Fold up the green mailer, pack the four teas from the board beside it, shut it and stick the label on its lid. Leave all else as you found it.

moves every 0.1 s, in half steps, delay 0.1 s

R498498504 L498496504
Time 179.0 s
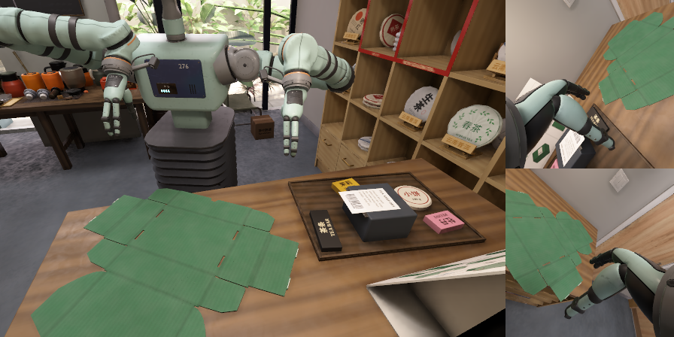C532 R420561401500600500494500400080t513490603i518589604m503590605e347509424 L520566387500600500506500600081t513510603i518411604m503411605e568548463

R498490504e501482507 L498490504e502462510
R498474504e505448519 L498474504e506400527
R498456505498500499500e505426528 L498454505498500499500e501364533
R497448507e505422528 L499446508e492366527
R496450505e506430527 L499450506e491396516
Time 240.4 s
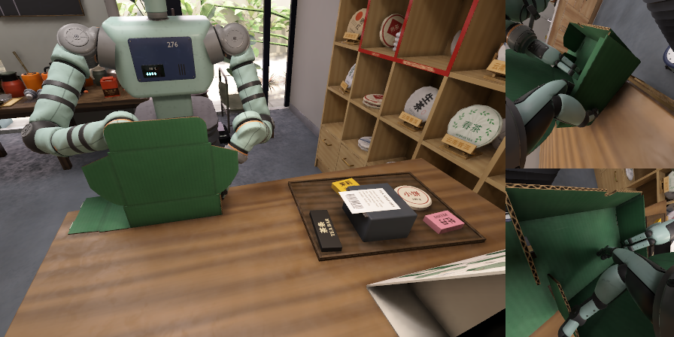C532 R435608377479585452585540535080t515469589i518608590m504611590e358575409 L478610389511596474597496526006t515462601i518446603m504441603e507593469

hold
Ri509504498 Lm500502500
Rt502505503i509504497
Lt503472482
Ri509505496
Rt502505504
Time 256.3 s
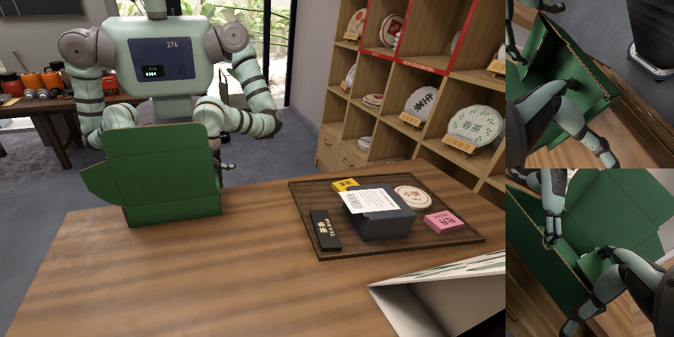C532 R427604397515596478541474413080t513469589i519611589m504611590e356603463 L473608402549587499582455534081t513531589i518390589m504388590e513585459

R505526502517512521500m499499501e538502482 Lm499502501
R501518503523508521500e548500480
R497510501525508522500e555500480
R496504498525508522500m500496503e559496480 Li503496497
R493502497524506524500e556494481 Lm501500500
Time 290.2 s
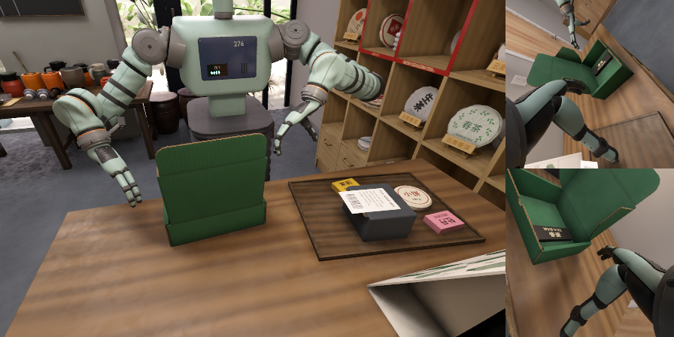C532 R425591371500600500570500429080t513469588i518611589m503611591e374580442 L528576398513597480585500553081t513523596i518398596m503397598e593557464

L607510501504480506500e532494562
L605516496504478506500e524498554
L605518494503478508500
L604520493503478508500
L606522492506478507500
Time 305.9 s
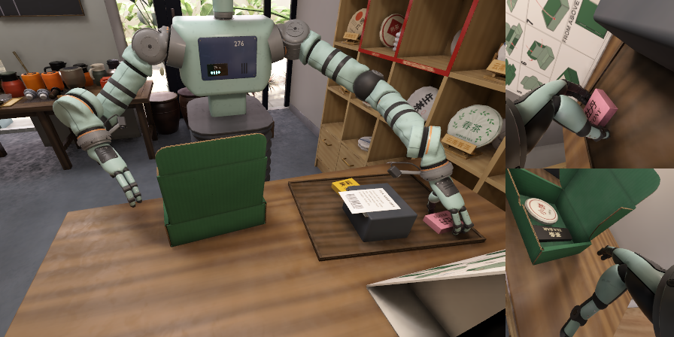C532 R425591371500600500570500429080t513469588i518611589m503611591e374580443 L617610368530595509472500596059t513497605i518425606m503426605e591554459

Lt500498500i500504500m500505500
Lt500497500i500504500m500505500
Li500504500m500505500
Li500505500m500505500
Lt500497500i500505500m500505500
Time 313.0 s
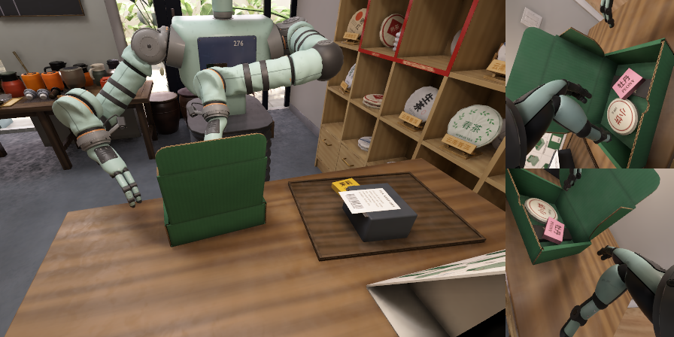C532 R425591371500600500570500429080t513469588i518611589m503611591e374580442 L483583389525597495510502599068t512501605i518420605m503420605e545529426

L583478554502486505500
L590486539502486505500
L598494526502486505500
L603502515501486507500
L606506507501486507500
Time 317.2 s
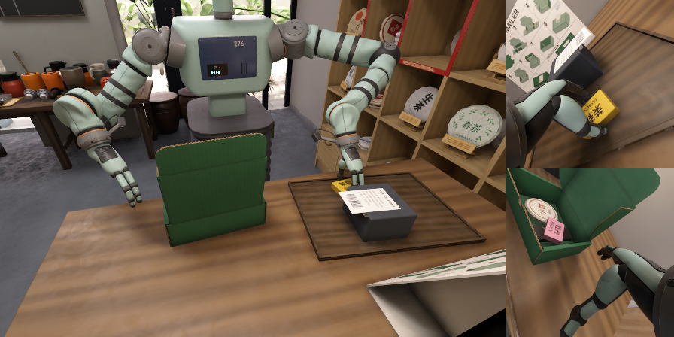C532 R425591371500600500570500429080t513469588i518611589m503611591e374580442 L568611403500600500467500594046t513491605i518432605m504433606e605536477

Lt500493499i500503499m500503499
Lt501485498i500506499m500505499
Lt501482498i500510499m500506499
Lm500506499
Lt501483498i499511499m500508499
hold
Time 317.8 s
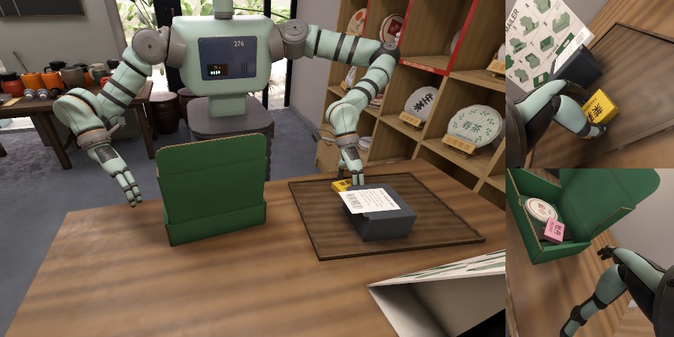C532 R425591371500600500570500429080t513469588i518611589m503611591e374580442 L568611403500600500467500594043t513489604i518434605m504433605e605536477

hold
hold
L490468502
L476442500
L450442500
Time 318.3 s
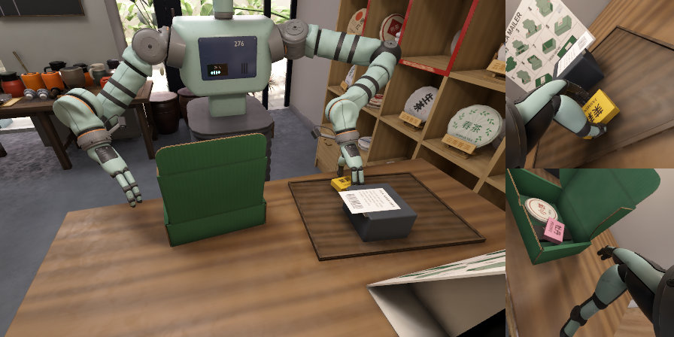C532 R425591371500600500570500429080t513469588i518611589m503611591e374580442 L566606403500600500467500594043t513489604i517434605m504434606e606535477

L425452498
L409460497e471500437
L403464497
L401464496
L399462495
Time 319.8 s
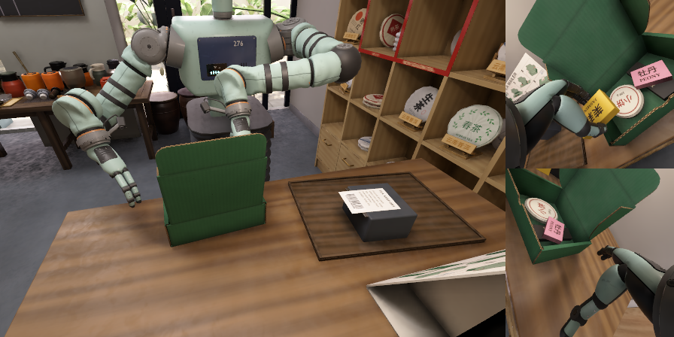C532 R424591371500600500570500429080t513469588i518611589m503611591e374580442 L491586392501600501467500594043t513489604i517434605m504434606e558532429

L474550445
L487556464
L496556483
L503554497
L505544502
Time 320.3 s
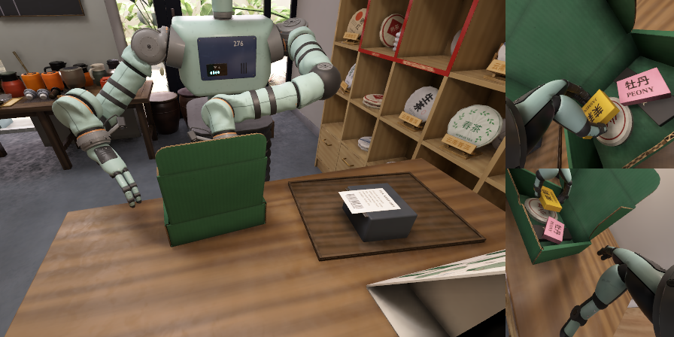C532 R425591371500600500570500429080t513469588i518611589m503611591e374580442 L485600381501600501467499594043t513489604i517434605m504434606e547543429

L504530502t500483498i500510499m500507498
L502516501
hold
L503496503
L503496503
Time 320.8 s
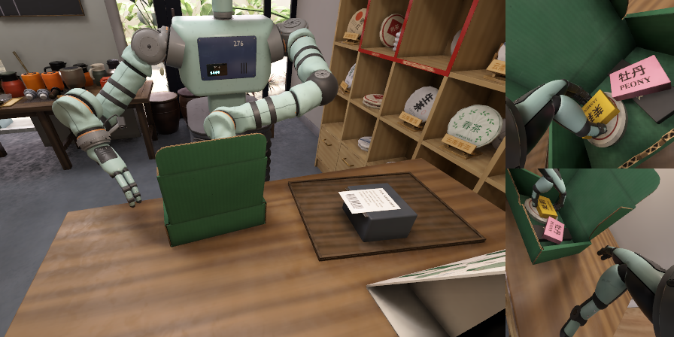C532 R425591371500600500570500429080t513469588i518611589m503611591e374580442 L485607381500600500467500594043t512490604i518434605m504434605e546547430

hold
hold
hold
L503496503
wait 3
Rt500505505i500494505m500494505 Lt500491499i500505499m500503499
Rt500510509i500488509m500488509 L502494501t501500500i500501500m500501500
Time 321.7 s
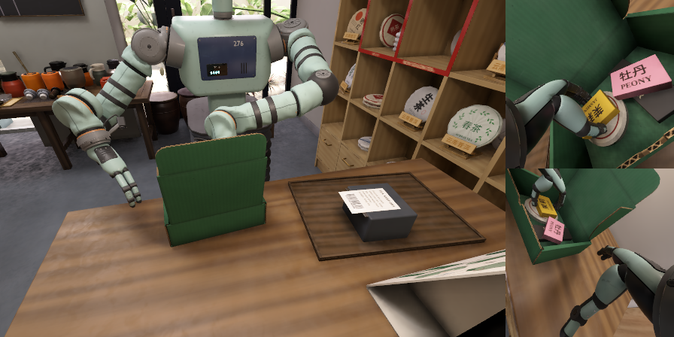C532 R425591371500600500570500429080t513469588i518611589m503611591e374580442 L485607381500600500467500594043t512490605i518434605m504434605e546547430

Rt500511509i500488509m500487509 L501492503t500501500i500499500m500499500
Rt500509506i500488508m500487508 L501484503t500501500i500498500m500498500
Rt500505503i500489507m500488507 L501452503t500501500i500497500m500497500
Rt500503502i500489506m500488505 L503418503500502500500t500502500i500497500m500497500e511450490
Rt500504503i500489505m500488503 L503412508503508499500t500508500i500492500m500492500
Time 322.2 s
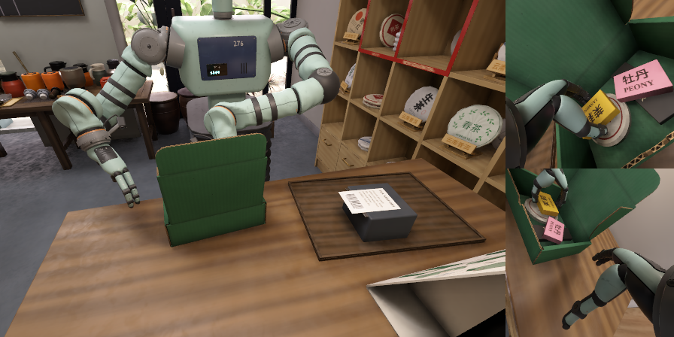C532 R425591371500600500570500429080t513481598i518595601m503595602e374580442 L485602381500600500467500594047t512492605i518432605m504432605e547545429

Rt500505503i500488503m500489501 L505422513503514499500t500512500i500487500m500487500
Rt500508504i500491501m500488500 L508436517503522499500t500516499i500483499m500483500
Rt500509503i500490500m500488500 L509448519503530497500t500517496i500483497m500482498
Rt500512503i500489500m500488500 L510454522505534498500t500514495i500485495m500484496
Rt500511502i500488500m500488500 L512456523504534500500
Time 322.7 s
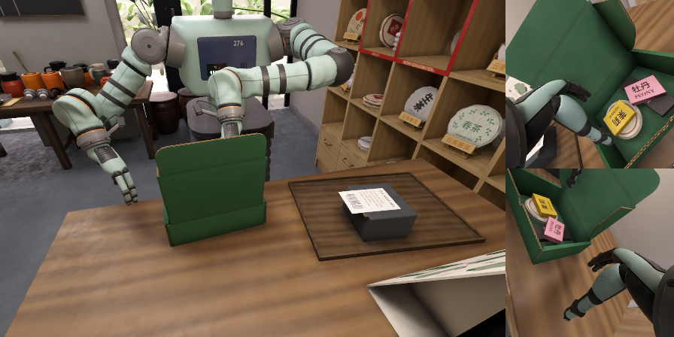C532 R425591371500600500570500429076t513489603i518579605m503577605e374580443 L487583384502600502484499599081t512508604i518414605m503414606e554533429

Rt500511501i500489500m500495500 L515458526503534497500
Rt500512500i500496500m500495500 L519460530503534497500
Rt500511500i500497500m500498500 L529462534505532498500
Rt500510500 L535466539507534499500
Rt500502500i500496500m500498500 L539474541504534500500
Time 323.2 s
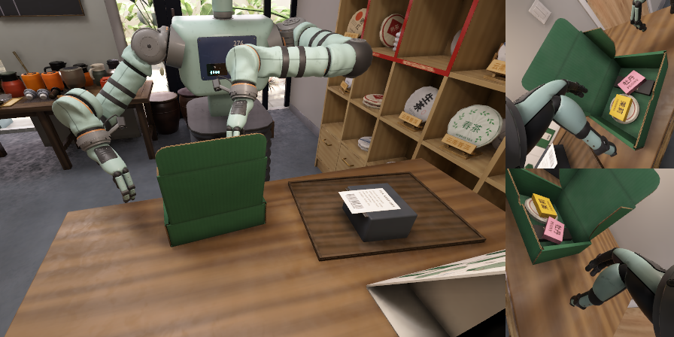C532 R425591371500600500570500429050t513504605i518567605m503566605e374580443 L491573391504600504514496599081t512517600i518404601m503404602e566528433

Rt501514499i500489498m500494499 L541484540505534498500
Rt500503500i500499500m501500500 L544500539505534498500
Rt500509499i500496500m500498500 L546518535505532498500
Rt500498500i500506501m500503501 L550532531505532498500
Rm500502500 L553542530505534498500
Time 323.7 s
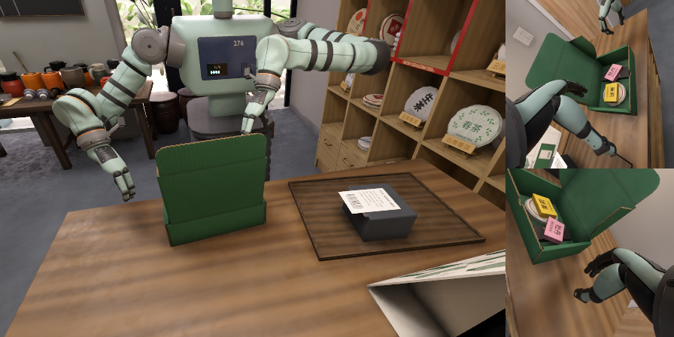C532 R425591371500600500570500429033t513516605i518560605m504563605e374580443 L502570401508600506546492589081t512517600i518404601m503404602e582531442

L552548525505534498500
Rt500498500 L549550522505530498500
L529532513503518499500
hold
L501498503
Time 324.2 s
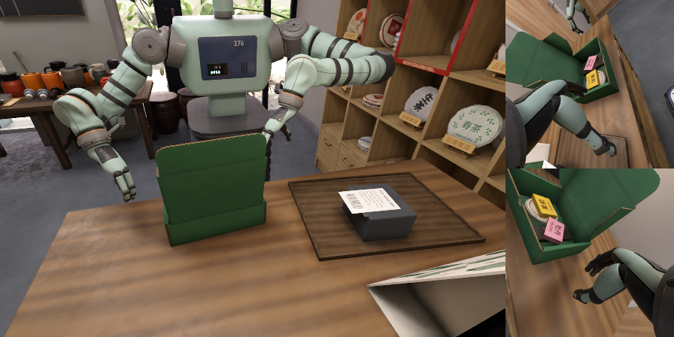C532 R425591372500600500570500429038t513514604i518565606m504565605e374580443 L516583407511599507570487570081t512517600i518404601m503404602e592539455

hold
R501496503e491490496 L499496502
R503484503e444430493 L499486502e499478497
R501472503e412364487 L501474503e500446500
R498468504e423344486 L500468504e499436502
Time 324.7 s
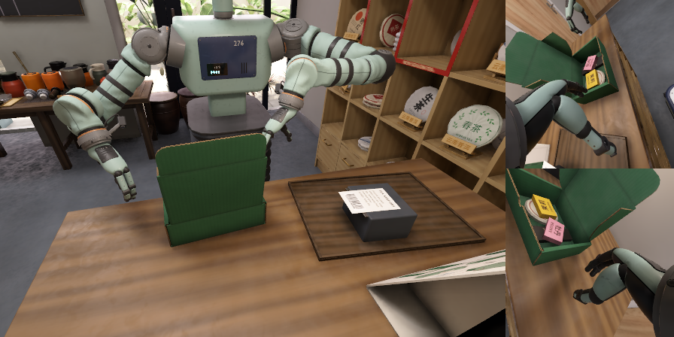C532 R425590371500600500570500429038t513514604i518565606m504565605e369573442 L516582407511599507570487570081t512517600i518404601m503404602e593537455

R498476504e449366486 L500476504e498450499
R497490501e473408488 L502492501e499472497
Re487458494
hold
R501498503
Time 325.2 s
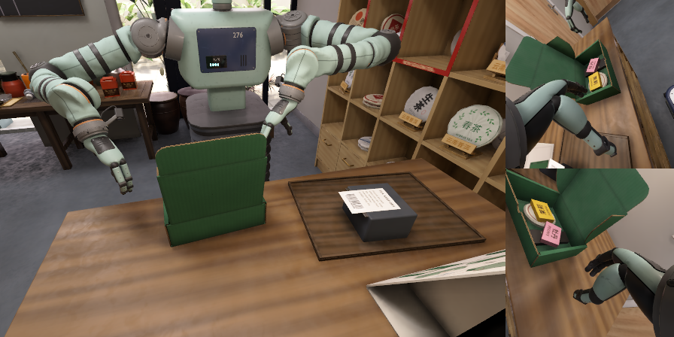C532 R425586371500600500570500428038t513514604i518565606m504565605e356544439 L516578408512599507570487570081t512517600i518404601m503404602e592526455

hold
B500498501
L500496504 B498490503
B496476507
B494462511
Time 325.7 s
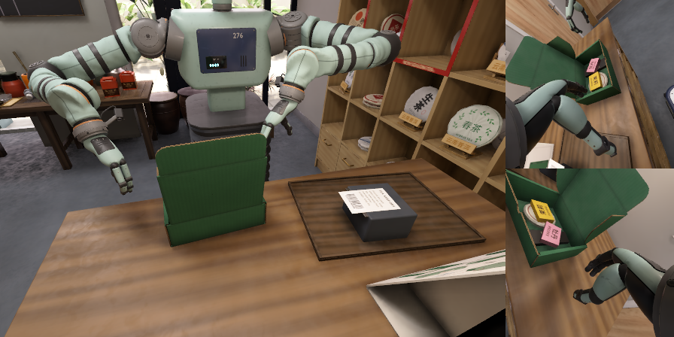C532 R425586371500600500570500429038t513514604i518565606m504565605e354543438 L516578407511599507570487570081t512517600i518404601m503404602e591526455

B492452514
B491446516
B491446516
B492451514
B494462511
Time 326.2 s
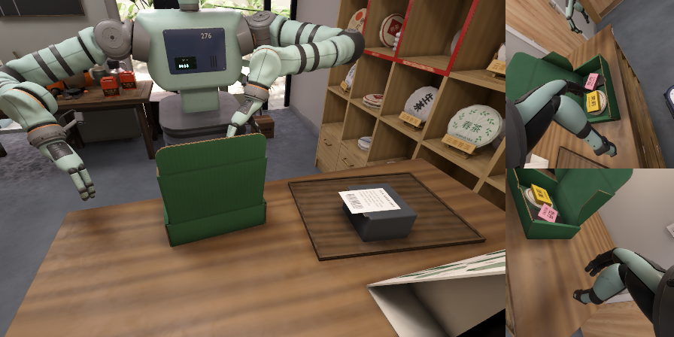C532 R405586366500600500573500432038t513514604i518565606m504565605e331543429 L494577407511599508566487574081t512517600i518404601m503404602e567526459

B496475507
B498489503
hold
hold
hold
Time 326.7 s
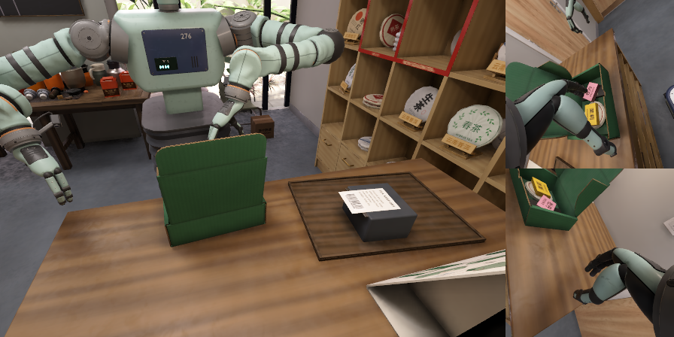C532 R395586363500600500576500434038t513514604i518565606m504565605e321544424 L483578406511599508564487576081t512517600i518404601m503404602e556526461

hold
hold
hold
hold
hold
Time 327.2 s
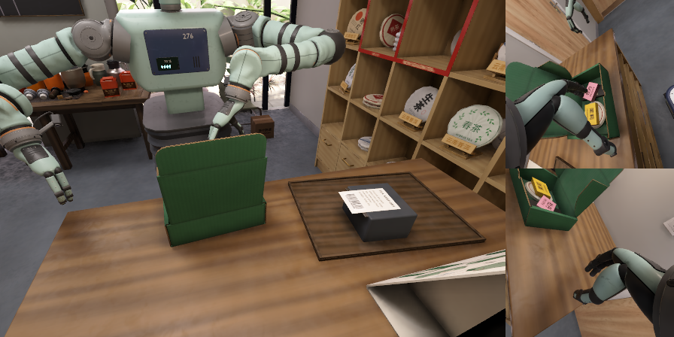C532 R395586363500600500575500434038t513514604i518565606m504565605e321543425 L483578406511599508564487576081t512517600i518404601m503404602e556526460

R533466499496506498500 L538490493502512501500t500503498i500498498m500497498
R561438496493512495500 L573484482503524499500t502508495i500492494m500492494
R575434498490514493500 L589494482503528499500t499512492i500487490m500488491
R581438500488516493500 L589512487503530499500t500511491i500487491m500488491
R581438500488518493500 L583532495503532499500i500492494
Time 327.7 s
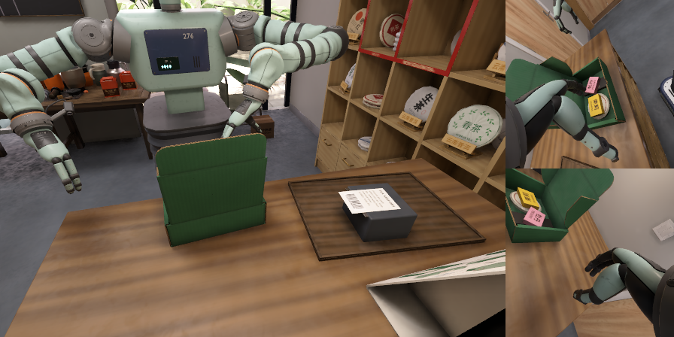C532 R406576362503600495570495429038t513514604i518565606m504565605e326543418 L496576403513599508575485565081t513524596i518398596m503397597e560525466

R581438500488518493500 L576548505503530499500
R581438500489518491500 L562562512503526497500t500502498
R581438500489518491500e577506449 L546566516503520497500t500501499
R581442500488516493500 L524540510501510498500
R581444499490516493500 L507512505
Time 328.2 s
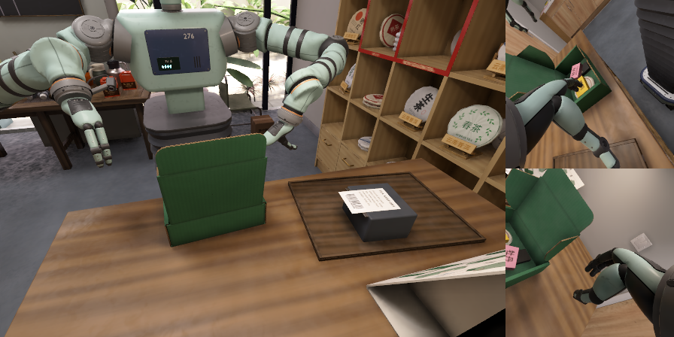C532 R429560361508598484556482419038t513514604i518565606m504565605e343544404 L515591404515599508589483543081t513531589i518390590m503389591e562532472

R582448497492514494500
R585450496492512494500 L497496501500500500500
R585452496492510494500
R587452495492508494500
R586454492493508495500
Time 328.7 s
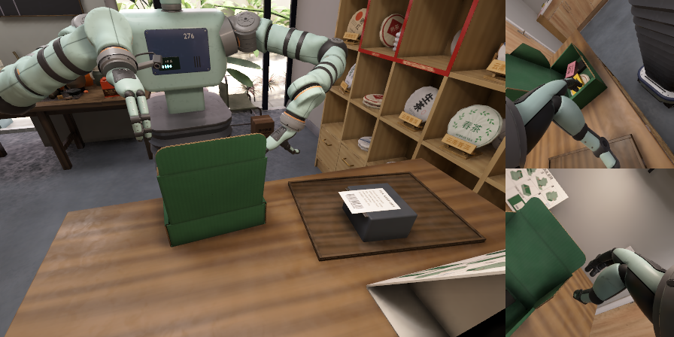C532 R453546359510596475544473414038t513514604i518565606m504565605e369539392 L516593404515599507589483542081t513531589i518390590m503389591e562533473

R586458492493510495500
R587470490492510494500
R584484487492510494500
R574504485493510495500 L497496503
R560522487493508495500
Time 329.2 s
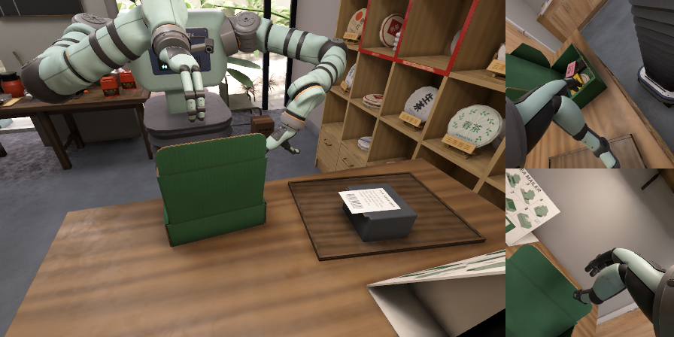C532 R478537355511594468534466412038t513514604i518565606m504565605e396532391 L516593404515599507589483542081t513531589i518390590m503389591e562533473

R532518492
hold
hold
hold
R497500501
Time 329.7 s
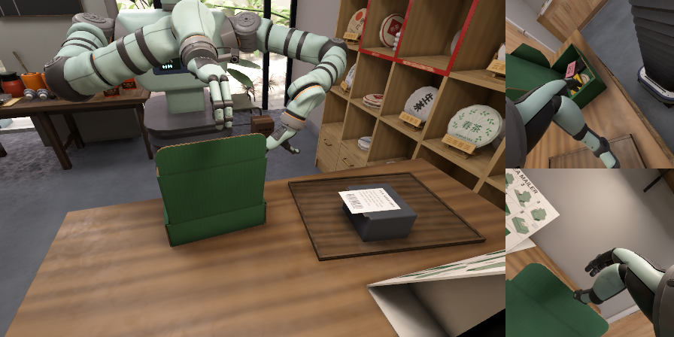C532 R487540353512593464530463412038t513514604i518565606m504565605e403532393 L516593404515599507589483542081t513531589i518390590m503389591e562533473

hold
L497498501
L496496500
L496496500
hold
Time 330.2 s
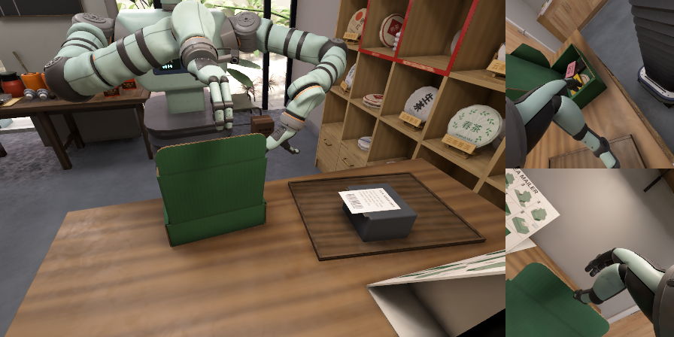C532 R487540353512593464530463412038t513514604i518565606m504565605e403532393 L516593404515599507589483542081t513531589i518390590m503389591e562533473

hold
hold
R493512506 L496510500
R490530509 L493522501
R490536509 L497522503
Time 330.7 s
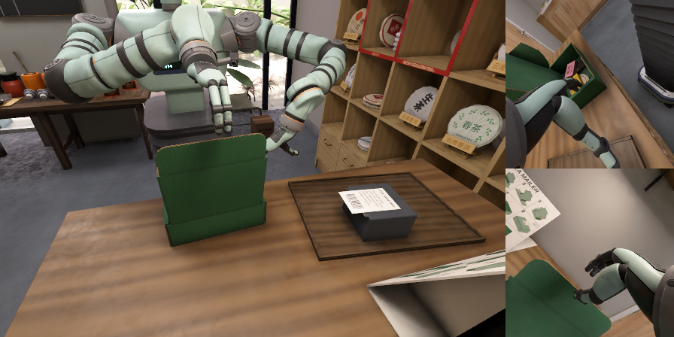C532 R486543353512593465530463412038t513514604i518565606m504565605e403533393 L515595404515599507589483542081t513531589i518390590m503389591e562534472

R490532509501500498500 L503518503
R493518506 L507520505
L508522506
L507520505m499504504
Lm500507506
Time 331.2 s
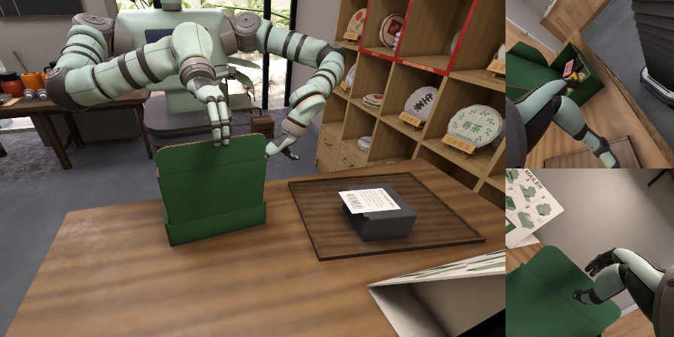C532 R485549355513593465530462412038t513514604i518565606m504565605e401538393 L516598405512599505589487543081t513531589i518388588m504384586e562537474

Li500503502m499508508
Lm499510508
Li500504503m499511509
L499514502i500501501m499512510
R495496498 Lm499514510
R493496497 Li500499499m498515510
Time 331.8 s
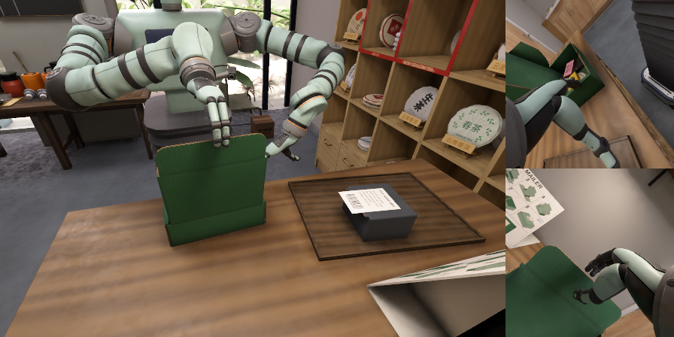C532 R485549355512593465530463412038t513514604i518565606m504565605e401538393 L516598404511599504590488542081t513531589i518391590m504384586e562538475

R495498498 Lm498515510
Lm498516511
Lm498517511
Lm498517511
Rt500505500i500495500m500496500 Lm498518511
Lm498519511
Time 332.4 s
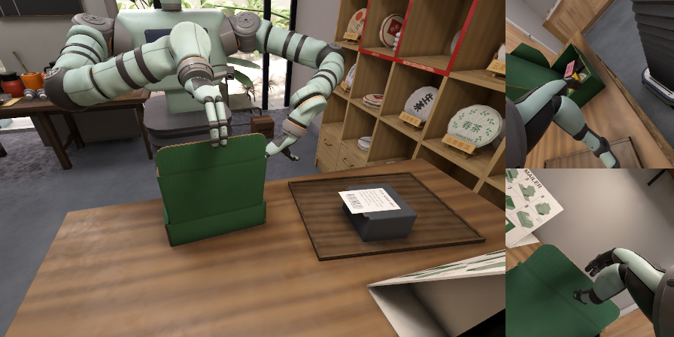C532 R484549354512593465530463412038t513514604i518565606m504565605e400538393 L516598404511599504590489542081t513531589i518390590m504386588e562538475

Rt500505500i500494500m500495500 Lm498519511
Rt500505500i500494500m500495500 Lm498520511
Ri500494500m500495500 Lm498520510
Rt500504500i500494500m500495500 Lm498520510
Rt500504500i500494500m500495500 Lm498521510
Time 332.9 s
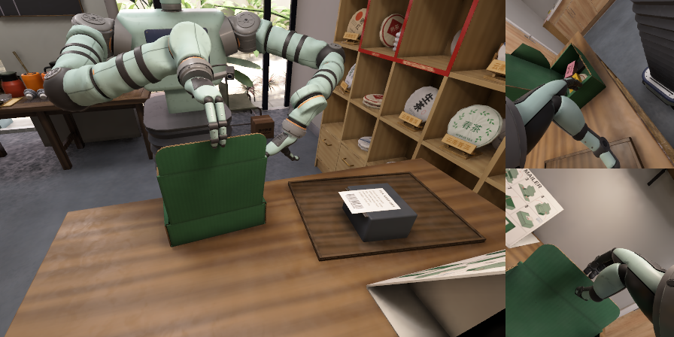C532 R484549354512593465530463412024t513520605i518557606m504558605e400538393 L516597404510599504590489542081t513531589i518390590m504387590e562538475

Rt500504500i500494500m500495500
Rt500504500i500494500m500495500 Lm498521510
Rt500504500i500494500m500495500 Lm498521510
Rt499505500i500494500m500495500
Rt499505500i500493499m500495500 Lm498522510
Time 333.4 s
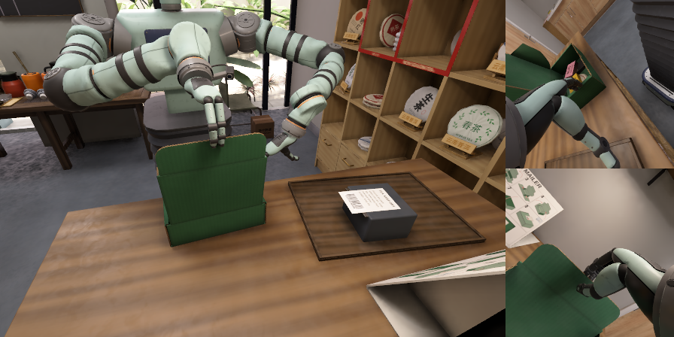C532 R484549354513593465530463412013t513525605i518549606m504552605e400538393 L516597404510599504590489542081t513531589i518390590m504388590e562538475

Rt500505500m500495500
Rt500505500i500497500m500495500
Rt500500499i500499500m500495500 Lm498522510
Rt500507498i499495498m500499499 Lm498523510
Rt501514495i498489495m500498498
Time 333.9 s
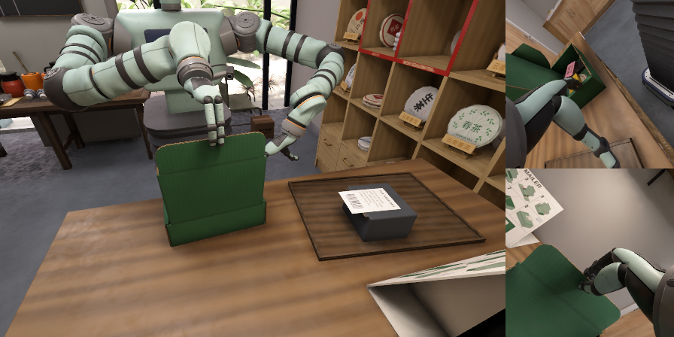C532 R484549354513593465530463412003t513529605i518545606m504544606e400538393 L515597404510599504590489542081t513531589i518390590m503388590e562538475

Rt502521492i498486494m500497497
hold
Rm500496497
Ri501486494m500496498 Lm498524510
hold
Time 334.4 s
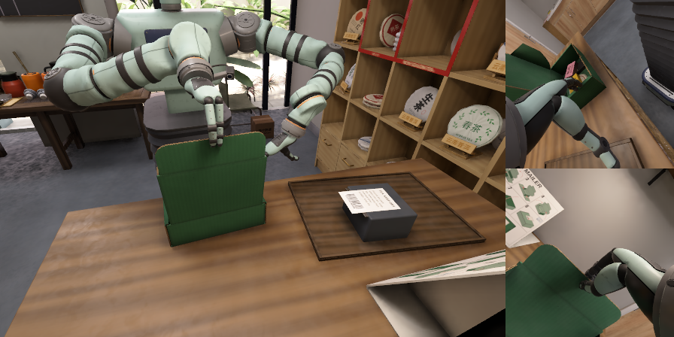C532 R484549354512593465530463412000t512531604i515543605m503544604e400538393 L515597404510599504590489542081t513531589i518390590m503388590e562538475

hold
R493504521492500499500
R485510544483500495500e478524501 Lm499524511
R484514552481498494500
R484518552483498495500 Lm499525511
R486524546483500495500t502516494
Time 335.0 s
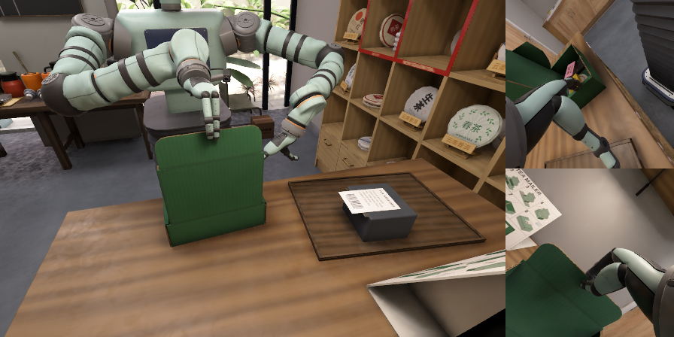C532 R482549361515589457529454416000t512533604i515543605m503544604e397542394 L515597404510599504590489542081t513531589i518390590m503388590e562538475

R490528542479500493500
R493530530474500491500
R497532516470500489500t503515494i502485494e482522505
R500536509465500489500e483514504 Lm501524510
R502540505465500489500e489518506
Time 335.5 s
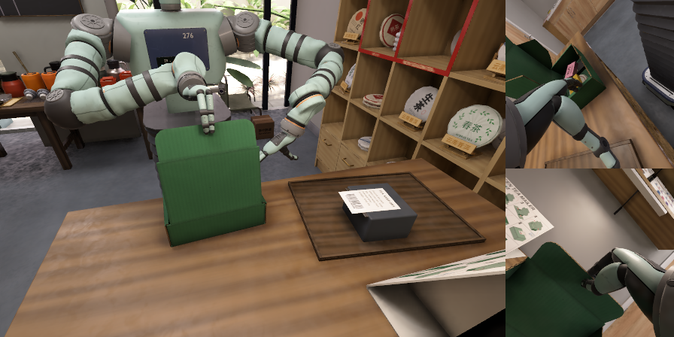C532 R478552373523573436524432431000t511536603i515546606m503546605e392551396 L515597404511599504590489542081t513531589i518390590m502389591e562538475

R504542502465500489500e492520508
R504544500465500489500e496520509
R504544502466500487500e499522513 Lm501524509
R504542500466500487500e505524513 Lm501524509
R508544492465498489500e511522514
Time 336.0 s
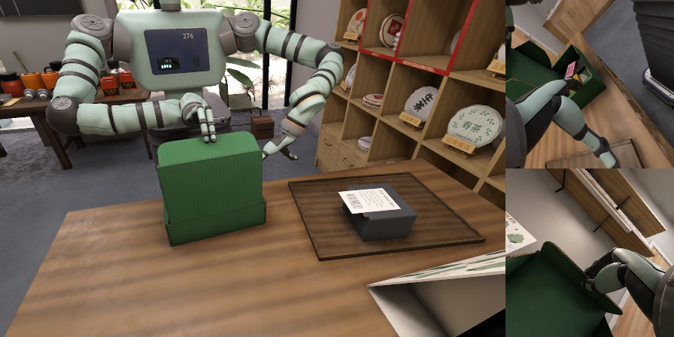C532 R478560374529543415514410459000t512536603i518547607m503547606e391556398 L515597404510599504590489542081t513531589i518390590m503389591e562538475

R510548482465498489500t502516493e517524516
R513550475470500489500e524522519
R515548471477500492500
R513534481490498498500 Lm501523509
R508520492
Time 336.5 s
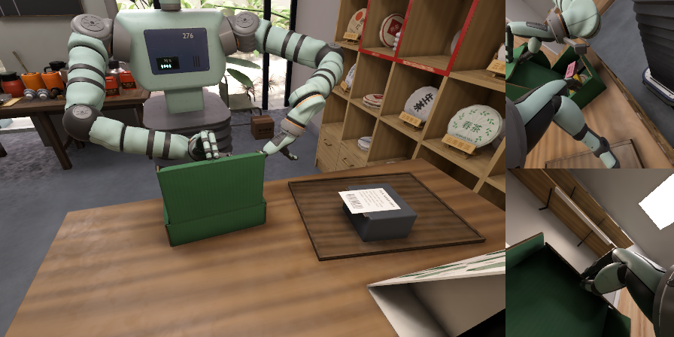C532 R479569369532510406503400491003t512533604i518548607m503550606e396562403 L515597404511599504590489543081t513531589i518390590m503390591e562538474

hold
hold
R505508498t502514494i499486495m501491496 Lm501522509
R504506502t500505499i500495499m500497499
R499496517511500505500t500499500i500501500m500501500
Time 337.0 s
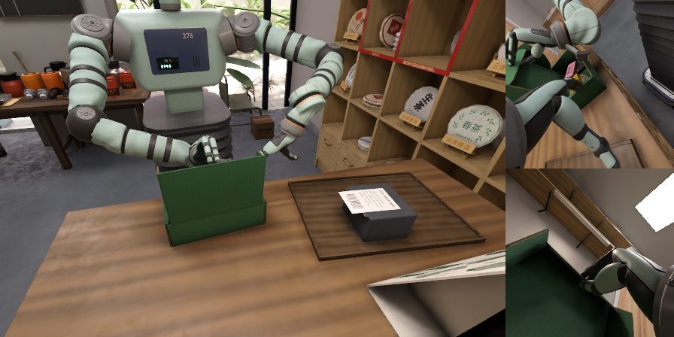C532 R480570368533508406503400492005t512533604i518549607m503551607e396562403 L515597404511599504590489543081t513531589i518390590m503390591e562538475

R493486532518500508500m500501500
R489478539521500507500t500498500i499501500m500502500
R490474537521500507500t500497500i500502500m500503500
R497466531525500509500t500494500i500509500m500505500 Lm499522509
R507458525528500510500t500489500i500510497m500509499e503486493
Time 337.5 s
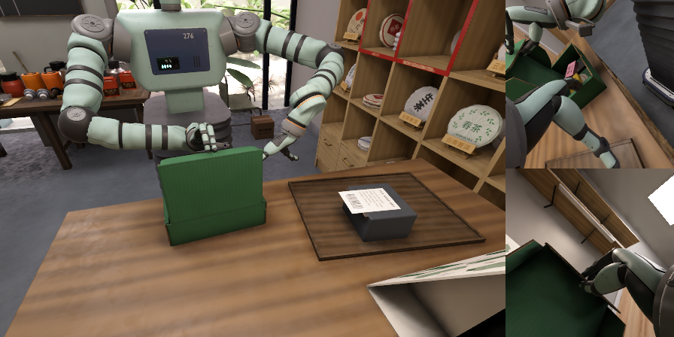C532 R477567376532522408507402480008t512531605i518551608m503553607e391562402 L515597404510599504590489543081t513531589i518390590m504390591e562538475

R513456521532500512500t500485500i500520494m500512499e512486492
R513454521532500512500t500482500i500515496m500515499e516494498 Lm499521509
R511454516532500512500t500481500i500518499m500517499e519498502 Lm499520509
R510456507532500512500t500485500e523496503 Lm499519509
R510456493532500512500m501506500e525494502
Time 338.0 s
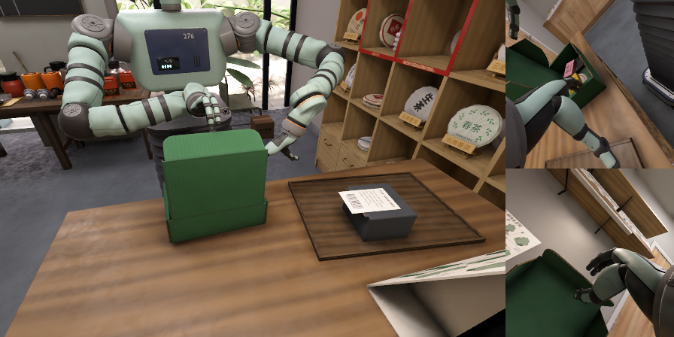C532 R479556382528550418517413453041t512514605i518568604m503568606e394560401 L516597404510599504590489543081t513531589i518390590m504391591e562538475

R510454482532500512500e527488499 Lm499518509
R510456478533500510500e529484499
R510460472533500510500e533482499
R513466464530500511500e532476497 Lm499518510
R513472464528500510500e532474497
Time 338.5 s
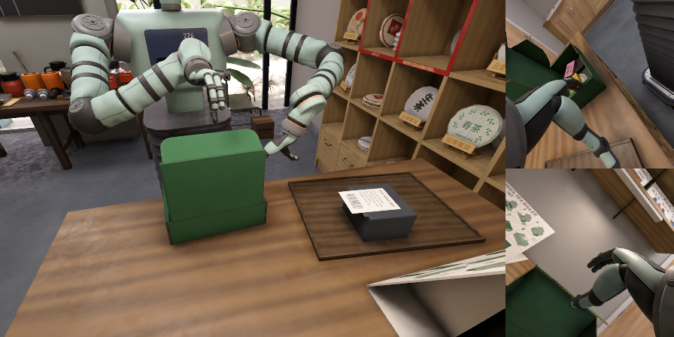C532 R482545379521578441526438426062t512502605i518577605m504577606e402556401 L515597404510599504590489542081t513531589i518390590m504390591e562538475

R510484478517500505500
R503494493505500502500
hold
hold
Lm499521510
